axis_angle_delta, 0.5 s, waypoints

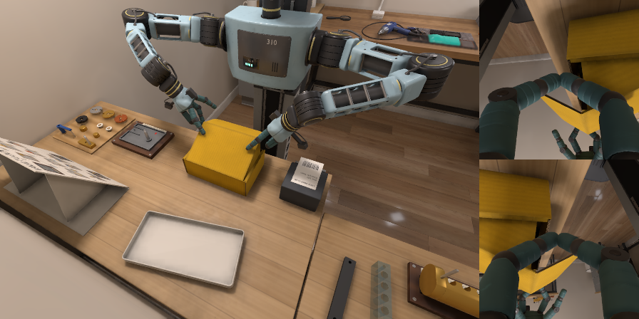R 359 -120 133, -20 54 -82, -97 -23 9, 0, tips 19 -7 130, 19 5 128, -19 66 131, -19 -70 130. L 361 120 133, -21 -54 -82, 97 -25 -8, 0, tips 19 7 131, 19 -5 128, -19 -66 131, -19 74 127. Base. Camera 892 295 647, -59 -31 -74, -43 90 -3

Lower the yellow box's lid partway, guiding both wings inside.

right position: 1.3 0.0 4.0; rotation: -0.80 0.59 0.10 11.6; thumb: 0.0 0.4 -0.2; index: 0.0 -0.4 -0.2; middle: 0.0 0.0 0.0; ring: 0.0 -0.7 -0.4
left position: 1.3 0.0 4.0; rotation: 0.81 0.58 -0.09 11.4; thumb: 0.0 -0.3 -0.1; index: 0.0 0.4 -0.1; middle: 0.0 0.1 0.1; ring: 0.0 0.1 -0.1
base: 0.0 0.0 0.0
